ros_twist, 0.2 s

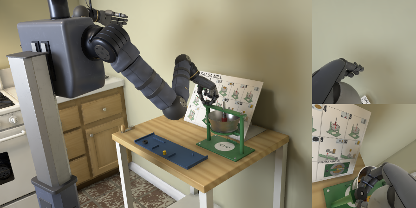R 543 -325 209, 0 0 -100, 46 -89 0, 18, tips 14 30 124, 24 65 125, 6 62 124, -10 43 56, -22 42 51. L 515 115 611, 59 -79 -19, -77 -62 16, 96, tips 15 12 123, 21 -106 124, 4 -106 125, -13 -107 122, -28 -104 102. Base. Camera -670 -989 693, 74 59 -33, 60 -80 -8

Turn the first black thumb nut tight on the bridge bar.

right_twist: {linear: {x: 0.003, y: -0.001, z: 0.001}, angular: {x: 0.00, y: 0.01, z: 0.60}}
right_gripper: {position: 0.019}
right_thumb: {thumb_x: -0.020, thumb_y: -0.060, thumb_z: 0.015}
right_index: {index_x: 0.008, index_y: 0.037, index_z: 0.008}
right_middle: {middle_x: 0.003, middle_y: 0.024, middle_z: 0.006}
right_ring: {ring_x: 0.000, ring_y: 0.000, ring_z: 0.000}
right_little: {little_x: 0.000, little_y: 0.000, little_z: 0.000}
left_twist: {linear: {x: 0.000, y: 0.000, z: 0.000}, angular: {x: 0.00, y: 0.00, z: 0.00}}
left_gripper: {position: 0.096}
left_thumb: {thumb_x: 0.000, thumb_y: 0.000, thumb_z: 0.000}
left_index: {index_x: 0.000, index_y: 0.000, index_z: 0.000}
left_middle: {middle_x: 0.000, middle_y: 0.000, middle_z: 0.000}
left_ring: {ring_x: 0.000, ring_y: 0.000, ring_z: 0.000}
left_little: {little_x: 0.000, little_y: 0.000, little_z: 0.000}
cmd_vel: {linear: {x: 0.000, y: 0.000}, angular: {z: 0.00}}
